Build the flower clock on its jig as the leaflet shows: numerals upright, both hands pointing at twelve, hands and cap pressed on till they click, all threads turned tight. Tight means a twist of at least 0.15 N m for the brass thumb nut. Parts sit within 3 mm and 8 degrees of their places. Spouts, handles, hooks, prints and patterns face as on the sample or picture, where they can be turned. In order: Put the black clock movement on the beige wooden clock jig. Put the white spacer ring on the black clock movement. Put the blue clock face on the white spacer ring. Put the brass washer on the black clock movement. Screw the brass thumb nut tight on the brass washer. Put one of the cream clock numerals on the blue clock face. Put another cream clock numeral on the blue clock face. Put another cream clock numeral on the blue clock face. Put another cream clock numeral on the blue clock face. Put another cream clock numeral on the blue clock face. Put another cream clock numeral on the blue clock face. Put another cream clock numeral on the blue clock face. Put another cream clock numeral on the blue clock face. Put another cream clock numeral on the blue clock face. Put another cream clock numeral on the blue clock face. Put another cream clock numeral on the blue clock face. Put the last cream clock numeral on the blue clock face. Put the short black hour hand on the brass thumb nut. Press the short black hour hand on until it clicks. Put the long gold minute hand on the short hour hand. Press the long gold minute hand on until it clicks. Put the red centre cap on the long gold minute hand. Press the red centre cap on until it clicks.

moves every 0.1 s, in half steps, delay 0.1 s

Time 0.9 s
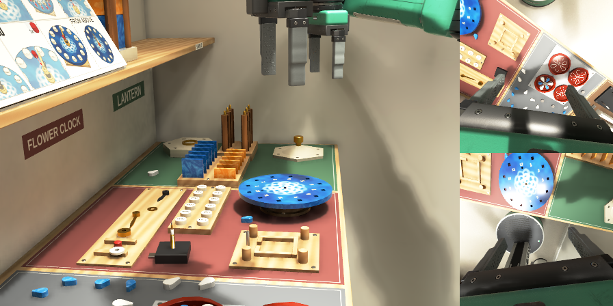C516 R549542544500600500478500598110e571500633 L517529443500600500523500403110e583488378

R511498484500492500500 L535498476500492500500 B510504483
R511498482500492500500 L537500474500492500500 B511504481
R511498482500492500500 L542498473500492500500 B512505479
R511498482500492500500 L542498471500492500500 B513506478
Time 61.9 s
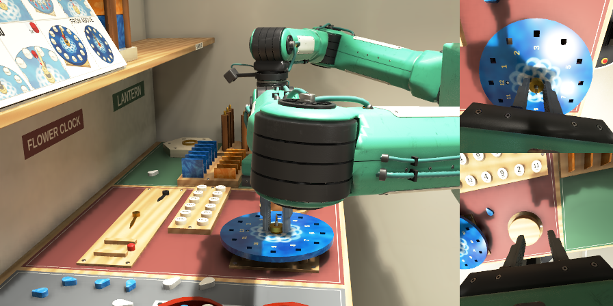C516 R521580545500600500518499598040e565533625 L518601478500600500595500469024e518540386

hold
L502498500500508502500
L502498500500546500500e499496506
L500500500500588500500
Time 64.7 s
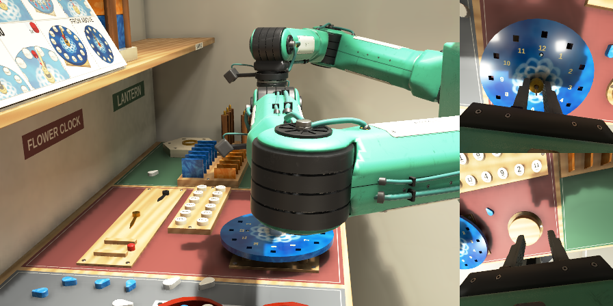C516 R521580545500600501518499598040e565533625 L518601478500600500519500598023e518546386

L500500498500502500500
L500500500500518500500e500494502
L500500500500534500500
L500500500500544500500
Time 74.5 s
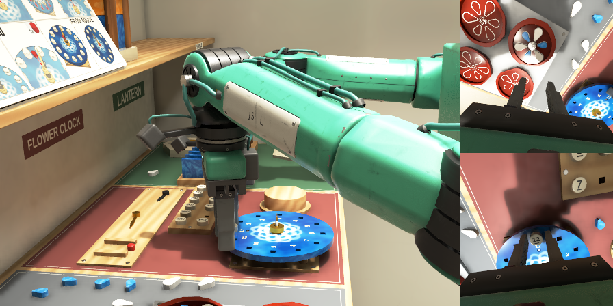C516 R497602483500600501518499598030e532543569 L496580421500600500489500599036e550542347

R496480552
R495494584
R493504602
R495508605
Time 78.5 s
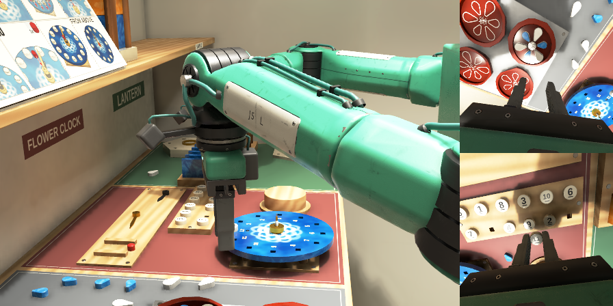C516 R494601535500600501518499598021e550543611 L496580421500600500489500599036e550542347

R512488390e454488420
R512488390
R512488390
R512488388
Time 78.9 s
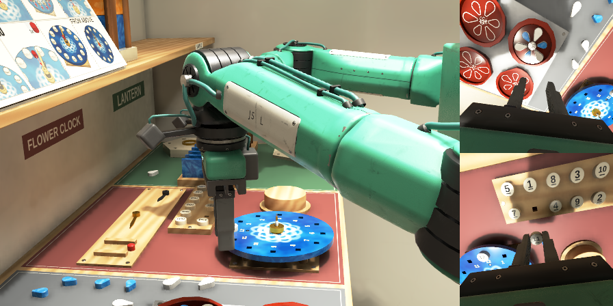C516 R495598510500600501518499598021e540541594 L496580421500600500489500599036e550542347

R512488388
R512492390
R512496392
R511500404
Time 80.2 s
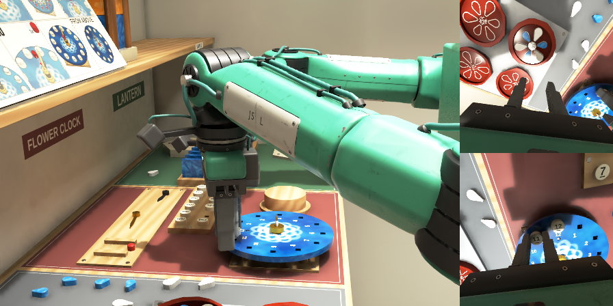C516 R499599472500600501518499598021e531542559 L496580421500600500489500599036e550542347

R502508502
R502510500
R502510500
R502512502
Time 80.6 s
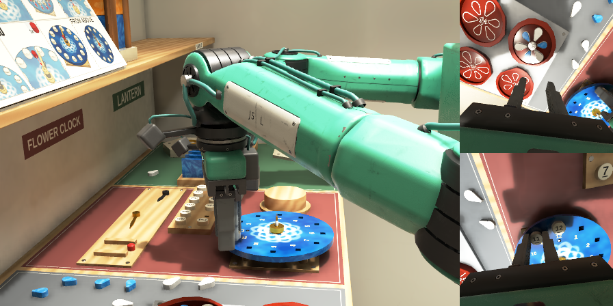C516 R498601472500600501518499598021e530542559 L496580421500600500489500599036e550542347

R502512502
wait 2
R502502502
R502498500500500500510
R502498500500500500509
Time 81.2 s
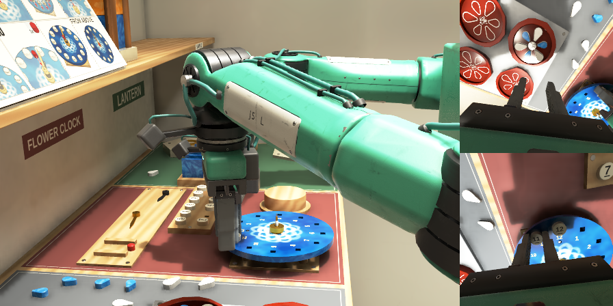C516 R498602472499600501518499598021e530543559 L496580421500600500489500599036e550542347

hold
hold
R501494504
R499484508
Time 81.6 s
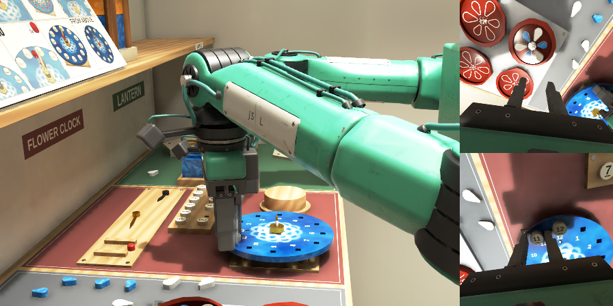C516 R498602472500600501518499598030e530543559 L496580421500600500489500599036e550542347

R492474519
R477480549
R461492578
R452502593
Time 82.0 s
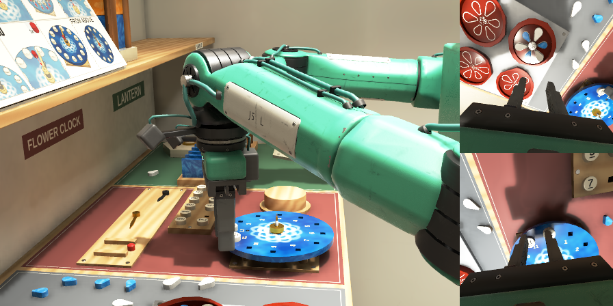C516 R495598479499600501518499598030e531541563 L496580421500600500489500599036e550542347

R452508595
R452512595
R453514591
R452518593
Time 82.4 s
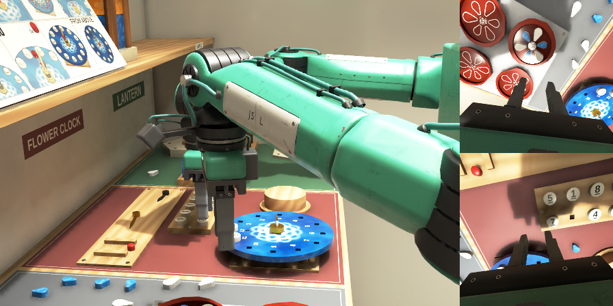C516 R484601500500600501518499598030e533543577 L496580421500600500489500599036e550542347

R457518588
R467512569
R477508547
R489506524
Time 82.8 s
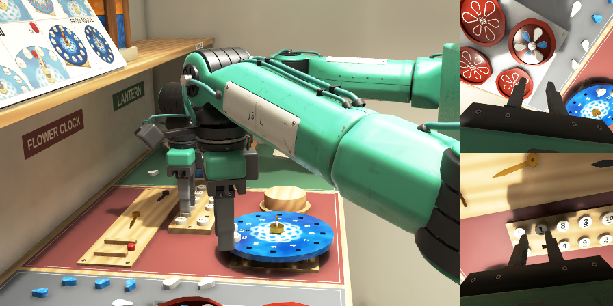C516 R475604516500600501518499598030e536546586 L496580421500600500489500599036e550542347

R498506510
hold
R502500500
hold
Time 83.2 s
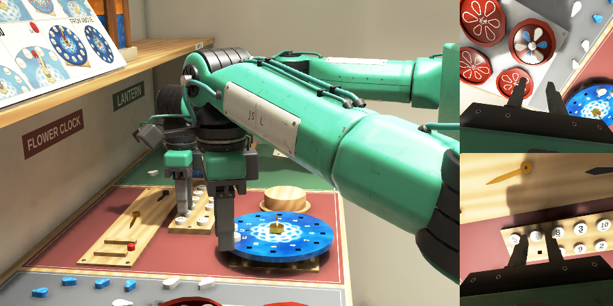C516 R474605518500600501518499598030e537546587 L496580421500600500489500599036e550542347

hold
R502510500
R504520501
R504516501
hold
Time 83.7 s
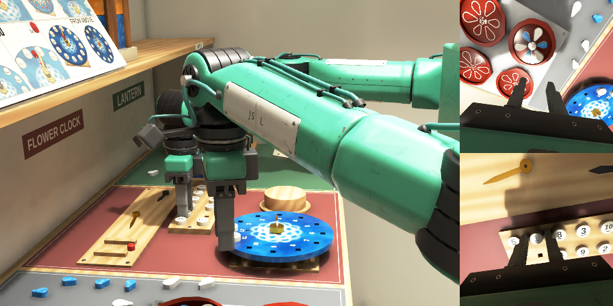C516 R475608518500600501518499598030e537548587 L496580421500600500489500599036e550542347

hold
R502496500500500500470
hold
hold
hold
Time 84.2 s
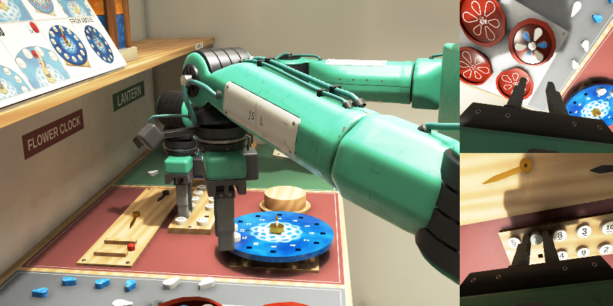C516 R474608518500600501518499598021e537548587 L496580421500600500489500599036e550542347

R502496502
R502476502
R504458499
R514464490e501476496
R528482479e499488496
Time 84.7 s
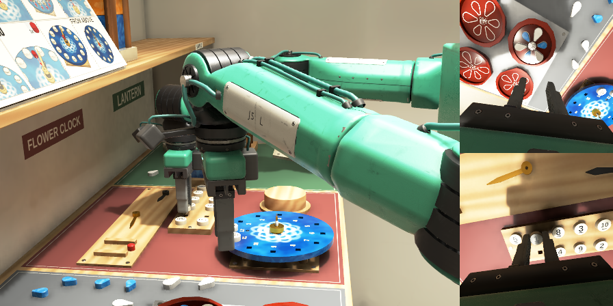C516 R475604518500600501518499598021e537546587 L496580421500600500489500599036e550542347

R546490462e498492491
R560488448e495492485
R570486440
R570482438
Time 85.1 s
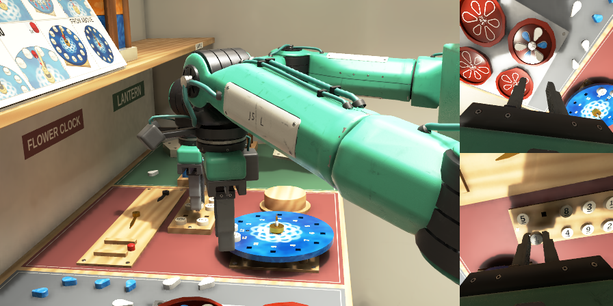C516 R483601510500600501518499598021e536543586 L496580421500600500489500599036e550542347

R572486438
R568490441
R551492456
R536496470
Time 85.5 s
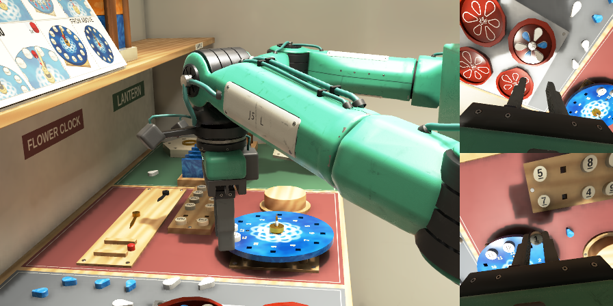C516 R497598496499600501518499598021e535541581 L496580421500600500489500599036e550542347

R519500487
R507504497
R502504502
hold
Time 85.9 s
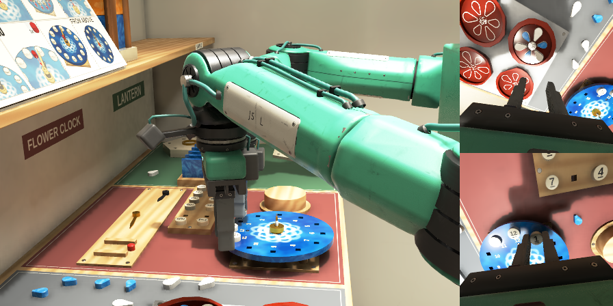C516 R502599492500600501518499598021e534541579 L496580421500600500489500599036e550542347

hold
hold
R502500500
R502504500
R504508503
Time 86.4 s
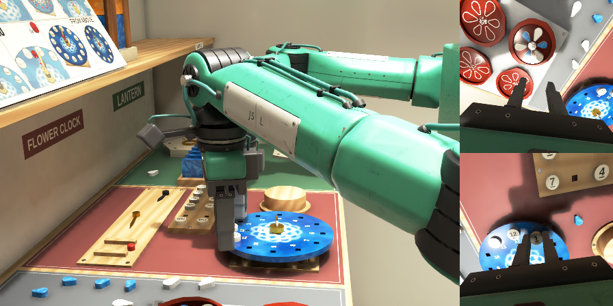C516 R502599492500600501518499598021e534541579 L496580421500600500489500599036e550542347

R504508503
R502506502
R502510500
R502514500
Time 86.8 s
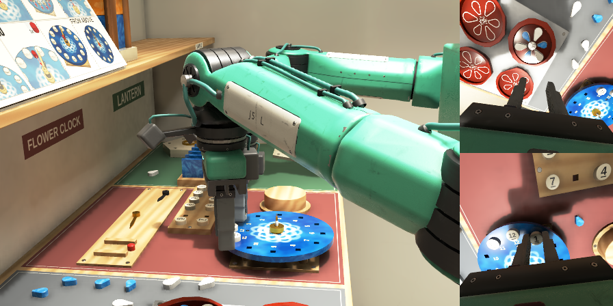C516 R502601492500600501518499598021e534542579 L496580421500600500489500599036e550542347

R502512502
hold
hold
hold
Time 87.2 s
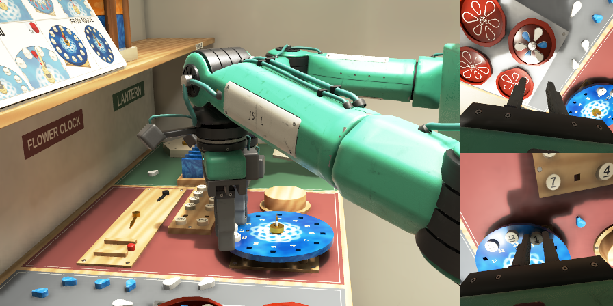C516 R502602492500600501518499598021e534543579 L496580421500600500489500599036e550542347

R502502500
R502498500500500500510
R502498500500500500509
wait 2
R502494502
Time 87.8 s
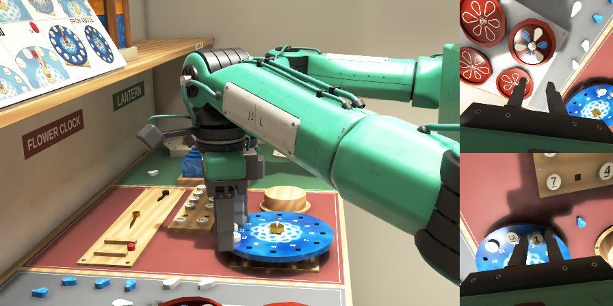C516 R502602492500600501518499598030e534543579 L496580421500600500489500599036e550542347

R501482506
R497474516
R483480546
R472496576
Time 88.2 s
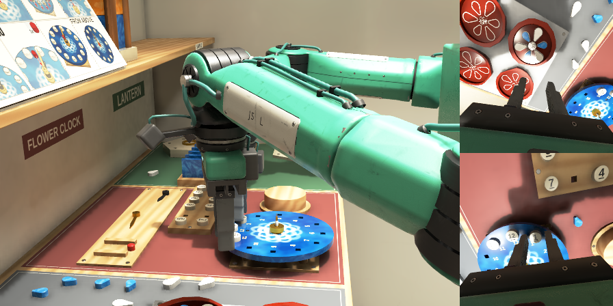C516 R501599493500600501518499598030e535541580 L496580421500600500489500599036e550542347

R465506593
R464510595
R462510597
R462510595
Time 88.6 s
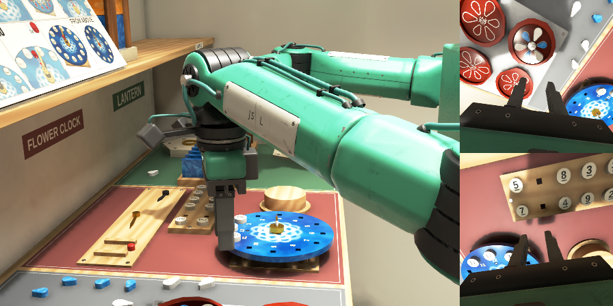C516 R494600512500600501518499598030e539542593 L496580421500600500489500599036e550542347

R462510597
R465510593e525506543
R465510593e522504537
R466510587e521508532
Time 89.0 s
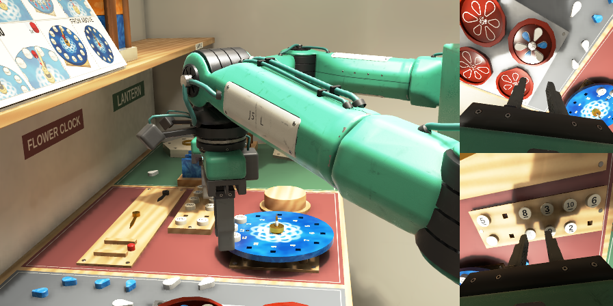C516 R486602532500600501518499598030e545544603 L496580421500600500489500599036e550542347

R475508569e516506523
R483506548
R491504525
R499504508
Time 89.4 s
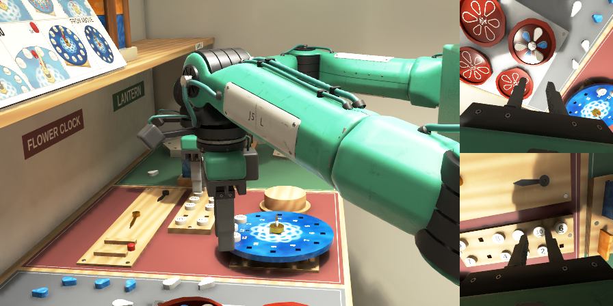C516 R480605547500600501518499598030e549545609 L496580421500600500489500599036e550543347

R502504500
hold
hold
hold
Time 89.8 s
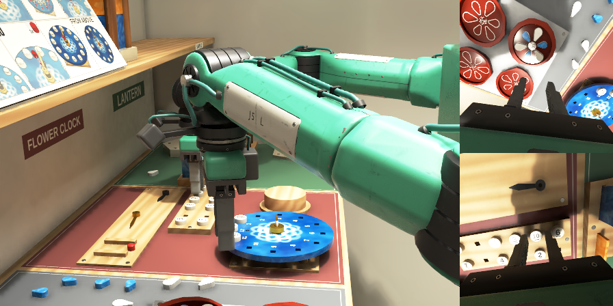C516 R480606548500600501518499598030e549545609 L496580421500600500489500599036e550542347

R504510501
R504520501
R502516500
hold
hold
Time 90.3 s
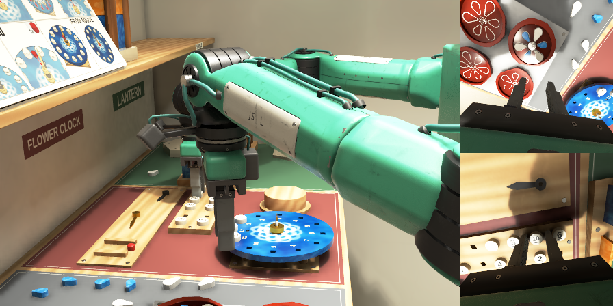C516 R480609548500600501518499598030e549547609 L496580421500600500489500599036e550542347

R504496501500500500470
hold
hold
hold
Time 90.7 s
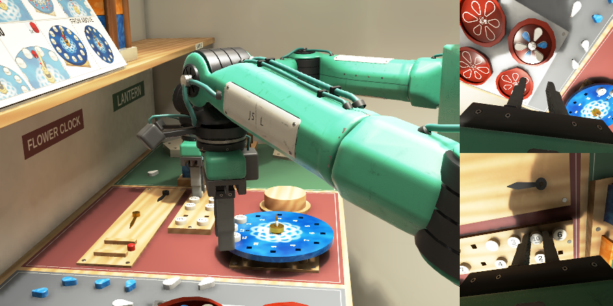C516 R480608548500600501518499598021e549547609 L496580421500600500489500599036e550542347

R502496500
R502476500
R502458498
R507466483
R515484464
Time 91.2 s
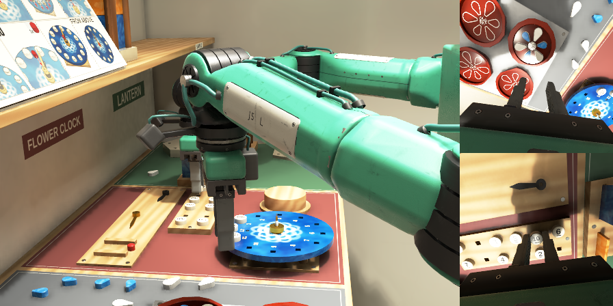C516 R480604548500600501518499598021e549545609 L496580421500600500489500599036e550542347

R522490437
R528488416
R532486404
R532486402
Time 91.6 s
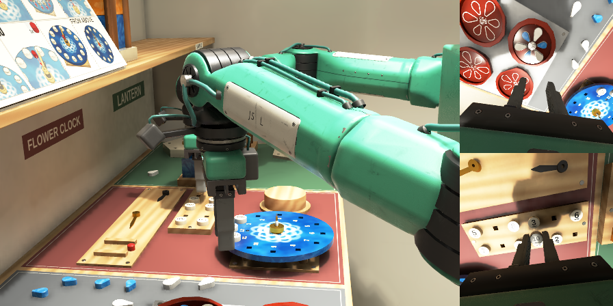C516 R484601535500600501518499598021e545543604 L496580421500600500489500599036e550542347

R532486402
R532486404
R534486403
R534488403e473488428
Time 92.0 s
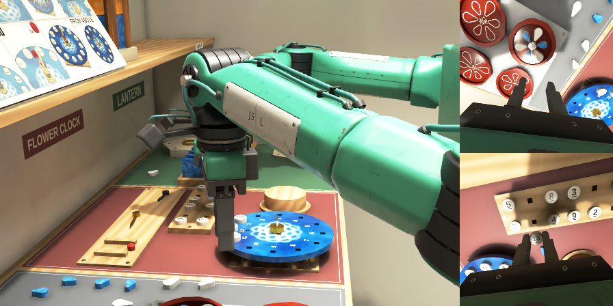C516 R490598513500600501518499598021e539542592 L496580421500600500489500599036e550542347

R532490402
R533492400
R532496402
R534498403
